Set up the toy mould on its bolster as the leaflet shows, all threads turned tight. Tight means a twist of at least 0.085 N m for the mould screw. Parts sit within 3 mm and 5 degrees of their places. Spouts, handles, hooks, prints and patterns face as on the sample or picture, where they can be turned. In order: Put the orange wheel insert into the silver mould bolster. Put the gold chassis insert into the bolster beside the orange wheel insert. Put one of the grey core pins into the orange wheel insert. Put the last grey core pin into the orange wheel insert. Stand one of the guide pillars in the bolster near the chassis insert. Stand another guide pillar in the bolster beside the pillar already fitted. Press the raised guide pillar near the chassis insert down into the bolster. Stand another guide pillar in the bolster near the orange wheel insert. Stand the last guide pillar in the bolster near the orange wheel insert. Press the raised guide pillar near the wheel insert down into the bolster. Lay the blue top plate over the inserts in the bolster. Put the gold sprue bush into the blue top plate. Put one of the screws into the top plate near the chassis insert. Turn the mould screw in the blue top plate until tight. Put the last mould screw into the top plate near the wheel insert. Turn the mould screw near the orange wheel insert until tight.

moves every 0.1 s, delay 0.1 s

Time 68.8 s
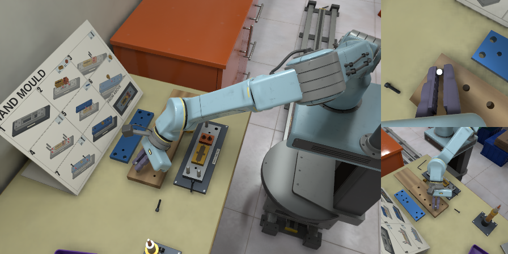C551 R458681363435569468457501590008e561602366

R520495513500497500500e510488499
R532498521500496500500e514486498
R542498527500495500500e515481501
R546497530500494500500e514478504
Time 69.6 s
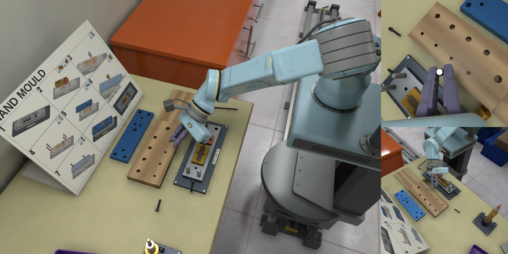C551 R489677382439568459445500583008e570586370

R546499530500494499500
R545499529500494500500e499485517
R542500527500494500500
R530503519
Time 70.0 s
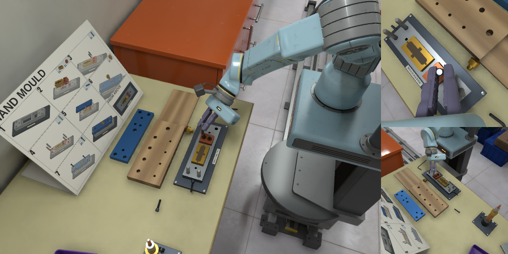C551 R509677395443568454437500578008e570579377

R516506511500498499500
R507507504
R502505502
R500503500
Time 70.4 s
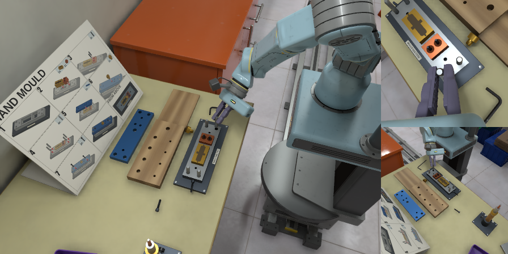C551 R516679399445569453435501576008e567579379

hold
R500500500
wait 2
R500502500501500501500
R501504500
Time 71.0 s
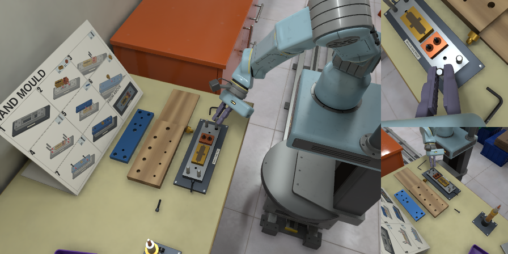C551 R516679399445569453435501576008e567580379

R501505499
R500505500
R499506500
R500506500
